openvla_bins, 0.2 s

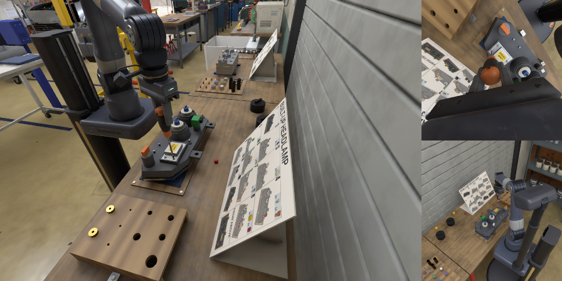R -135 -65 575, 3 78 63, -74 -40 54, 32. Base. Camera 1417, -3 -78 -63

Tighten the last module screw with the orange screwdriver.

128 127 129 130 197 184 0 128 128 128
